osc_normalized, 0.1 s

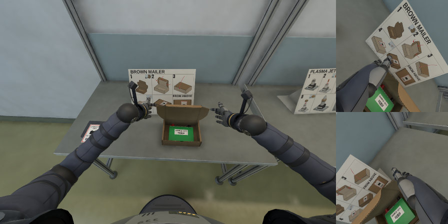R 518 -189 1034, 45 80 -40, 59 -60 -54, 18, tips 55 104 74, 22 120 117, 4 154 102, -18 145 97, -40 123 85. L 551 31 1041, 39 -85 -36, -58 -53 62, 18, tips 55 -104 74, 22 -120 117, 4 -154 102, -18 -145 97, -40 -123 85. Base. Head 0 50. Camera 126 1 1502, 64 0 -77, 0 -100 0

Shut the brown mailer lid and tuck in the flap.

[0.114, 0.006, 0.005, 0.027, 0.054, -0.017, 0.63, 0.000, 0.000, 0.000, 0.000, 0.000, 0.000, 0.000, 0.000, 0.000, 0.000, 0.000, 0.000, 0.000, 0.000, 0.000, 0.081, -0.023, -0.011, 0.001, 0.022, -0.002, 0.62, 0.000, 0.000, 0.000, 0.000, 0.000, 0.000, 0.000, 0.000, 0.000, 0.000, 0.000, 0.000, 0.000, 0.000, 0.000, 0.000, 0.000, 0.000, 0.000, 0.000]
